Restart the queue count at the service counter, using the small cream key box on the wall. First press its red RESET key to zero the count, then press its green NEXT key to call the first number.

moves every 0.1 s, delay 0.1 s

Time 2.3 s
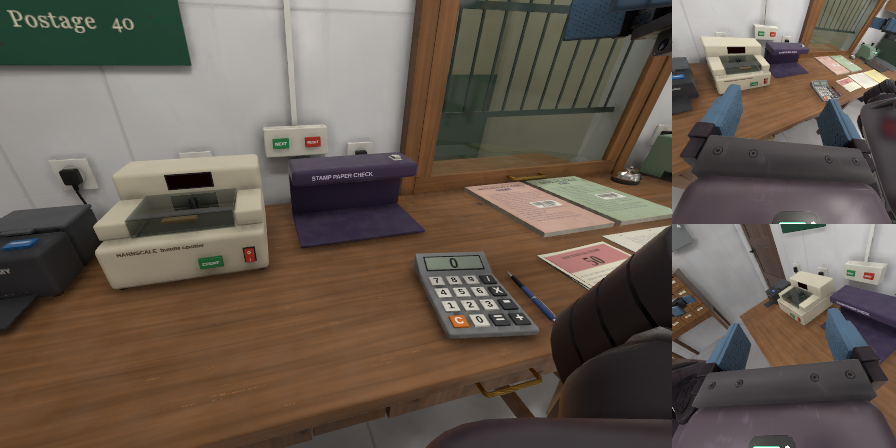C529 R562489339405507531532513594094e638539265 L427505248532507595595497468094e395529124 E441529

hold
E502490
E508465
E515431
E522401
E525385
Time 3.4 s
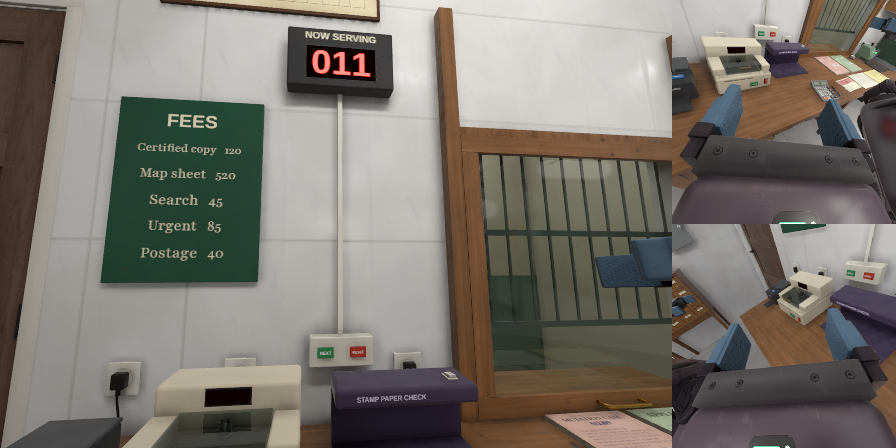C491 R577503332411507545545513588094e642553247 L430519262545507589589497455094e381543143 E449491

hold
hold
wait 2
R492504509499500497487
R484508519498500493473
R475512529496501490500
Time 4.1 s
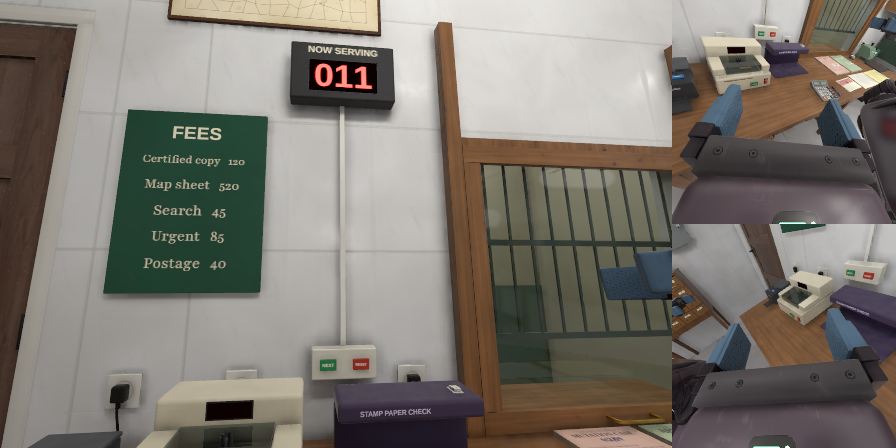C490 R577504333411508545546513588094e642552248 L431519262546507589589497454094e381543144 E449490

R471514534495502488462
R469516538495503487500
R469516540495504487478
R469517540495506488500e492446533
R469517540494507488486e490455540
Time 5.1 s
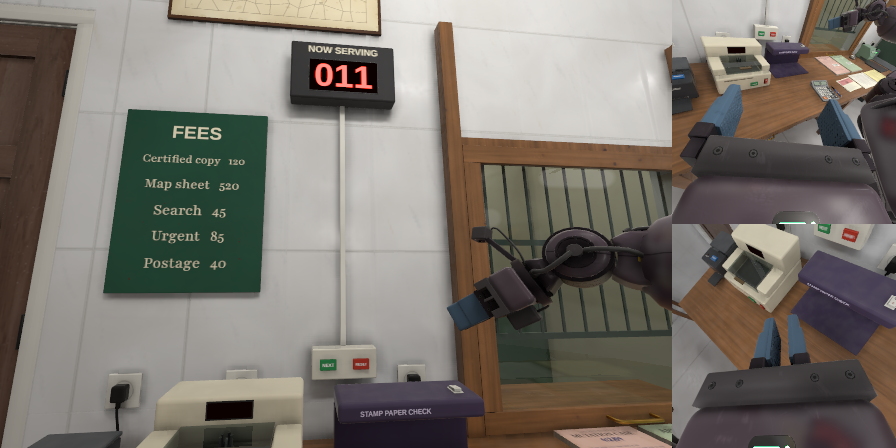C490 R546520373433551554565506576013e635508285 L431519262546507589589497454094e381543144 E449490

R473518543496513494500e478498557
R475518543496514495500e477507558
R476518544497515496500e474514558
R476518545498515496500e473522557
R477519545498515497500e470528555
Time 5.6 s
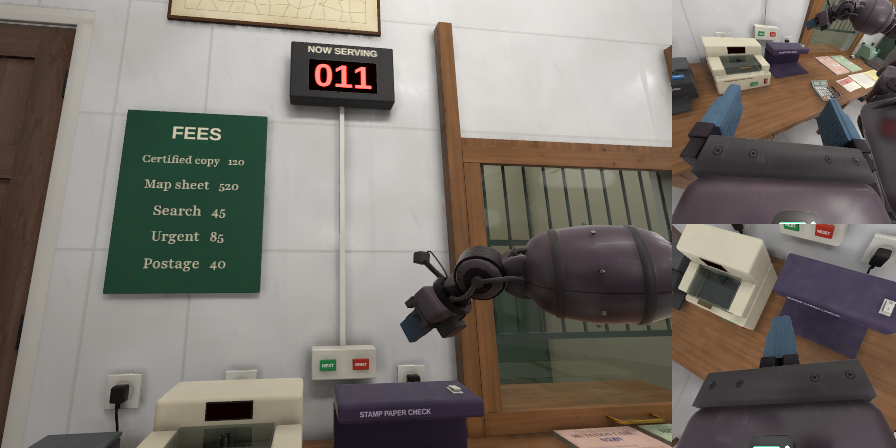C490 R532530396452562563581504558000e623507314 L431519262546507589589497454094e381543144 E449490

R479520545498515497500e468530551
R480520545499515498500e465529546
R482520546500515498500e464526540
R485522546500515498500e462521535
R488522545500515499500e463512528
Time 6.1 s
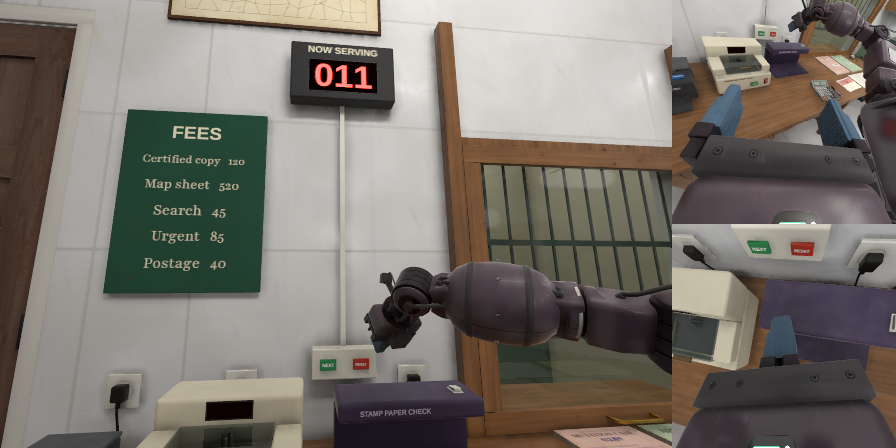C490 R521541420473566570594501535000e605522340 L431519262546507589589497454094e381543144 E449490

R491521542500514500500e465506522
R495519534500510500500
R497515526500505500500
R500507515
R501501505500501500500
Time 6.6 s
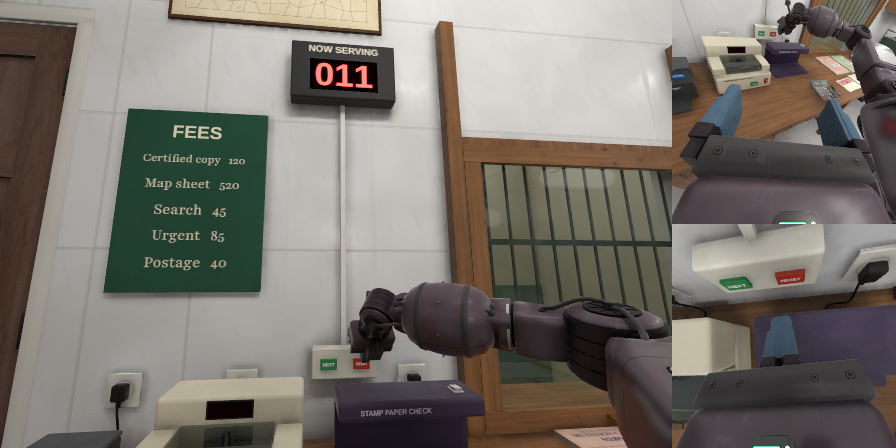C490 R516552439488567573599500517000e589525351 L431519262546507589589497454094e381543144 E449490

R500500500
hold
R500502501
R501507507
R502515514
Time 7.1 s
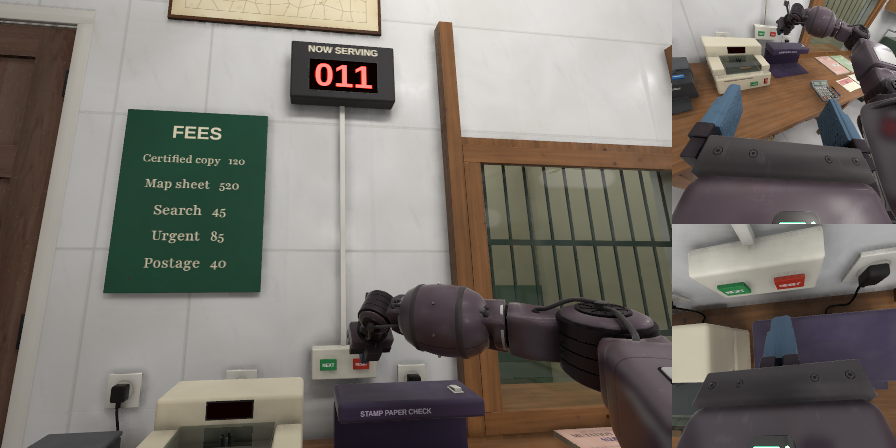C490 R516553441488567573599500516000e588526351 L431519262546507589589497454094e381543144 E449490

R502520518
R502520519
R501517519
R501515518
R500510516
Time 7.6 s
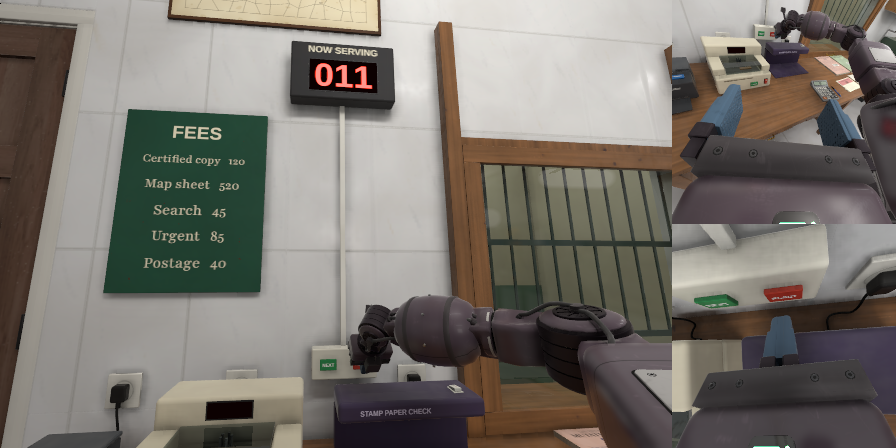C490 R517562450488567573599500516000e583527354 L431519262546507589589497454094e381543144 E449490

R500506515
R500502512
R499501509
R500500505
R500500504501500500500
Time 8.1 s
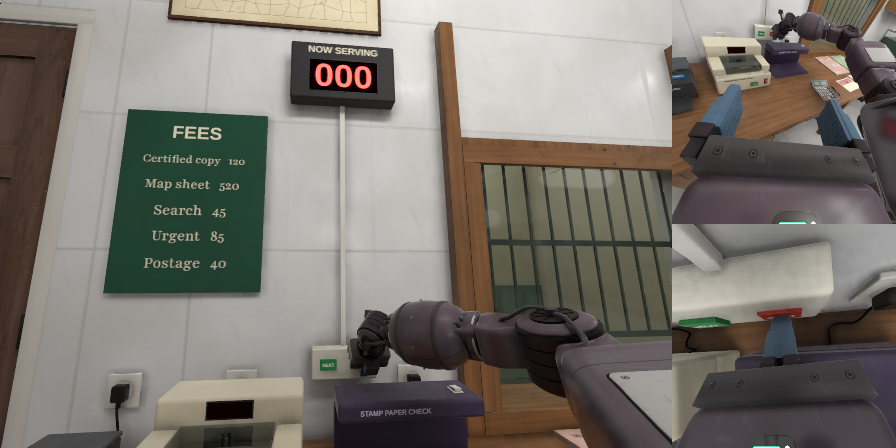C490 R517565456488567573599500516000e577528356 L431519262546507589589497454094e381543144 E449490

hold
hold
R498496493
R495492483
R484488480
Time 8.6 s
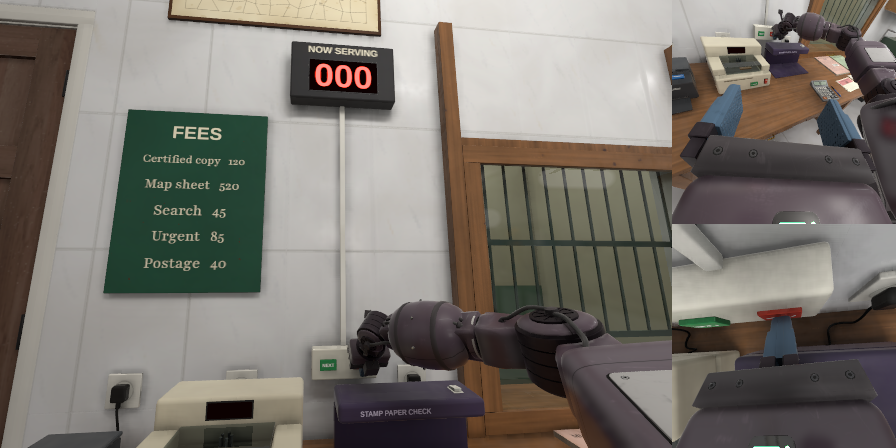C490 R517565455488567573599500516000e578528356 L431519262546507589589497454094e381543144 E449490

R473488484
R464494490
R464500496
R468505501
R473510505
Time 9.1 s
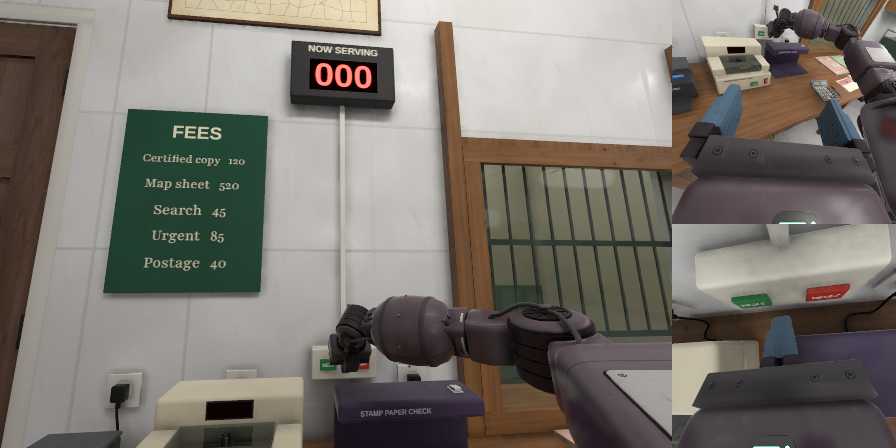C490 R503561448488567574599500516000e573527357 L431519262546507589589497454094e381543144 E449490

R483511510
R492508514
R497503514
R498501511
R499500506
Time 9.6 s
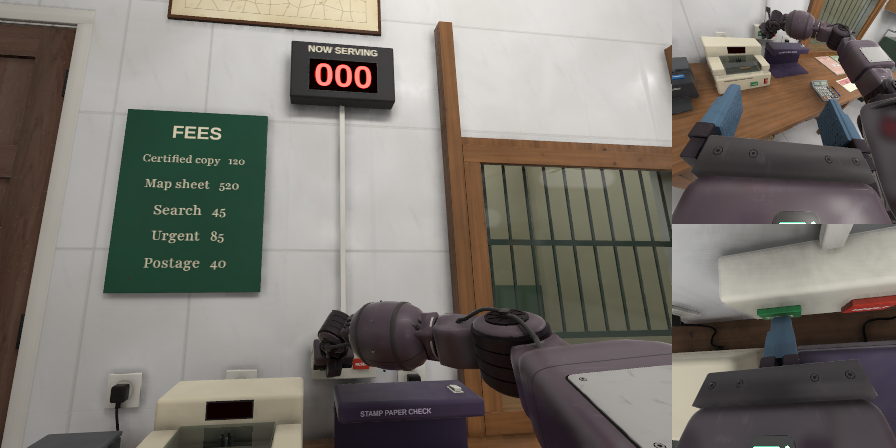C490 R495565454488567573599500516000e562529359 L431519262546507589589497454094e381543144 E449490

hold
hold
hold
R500496494
R501490483501500500531
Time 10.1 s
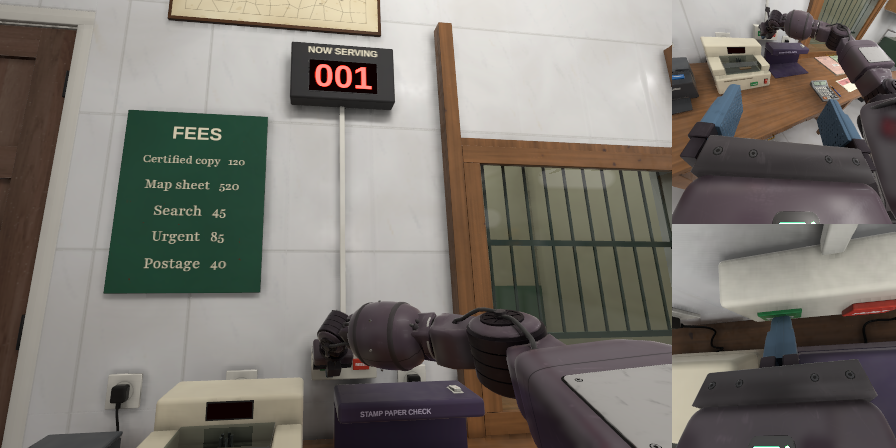C490 R495565454489567573599500515000e561529360 L431519262546507589589497454094e381543144 E449490

R503480472
R503472466500500500540
R503471463499500500540
R503472462500500500540
R504473461500500500540
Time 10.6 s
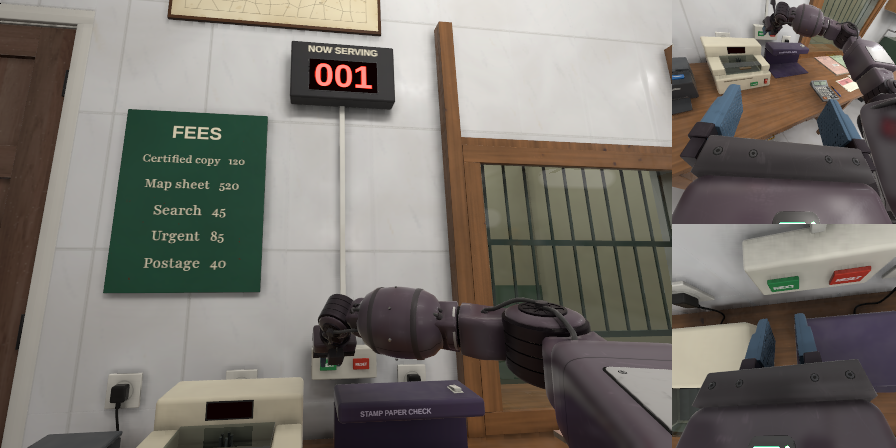C490 R496553438489567574599500515035e572526357 L431519262546507589589497454094e381543144 E449490

R504476461500500500540
R503482467499500500538
R502487474
R501493486
R501497495500500500500
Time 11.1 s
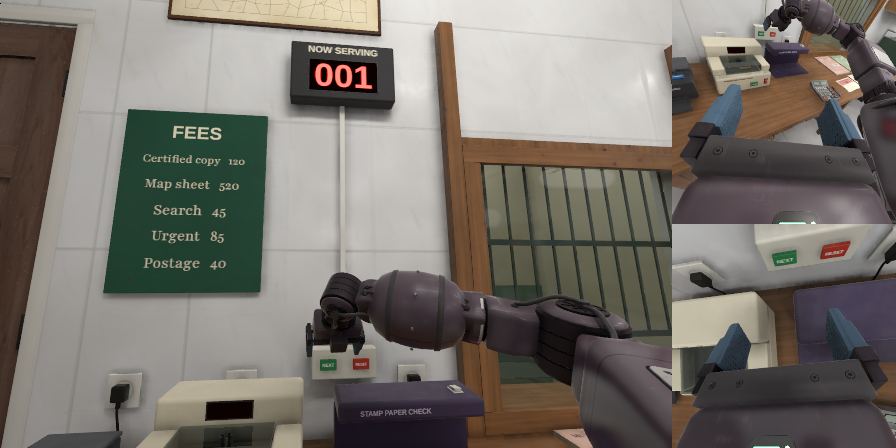C490 R497543421488567573599500515094e581525354 L431519262546507589589497454094e381543144 E449490

hold
hold
R500500500
hold
hold
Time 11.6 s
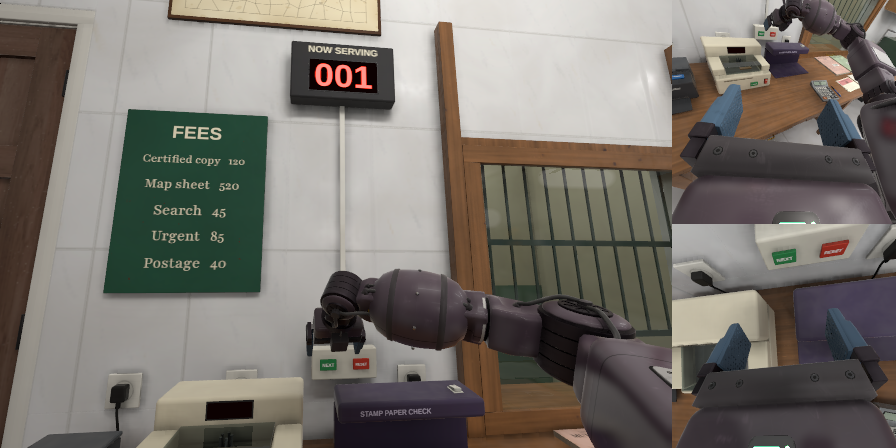C490 R498542421488567573599500515094e582525354 L431519262546507589589497454094e381543144 E449490

hold
hold
hold
hold
hold
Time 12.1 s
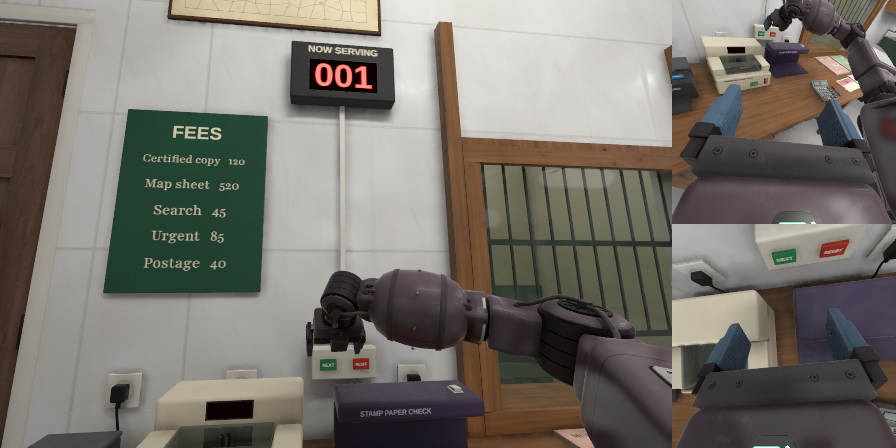C490 R498542421488567573599500515094e582525354 L431519262546507589589497454094e381543144 E449490

done
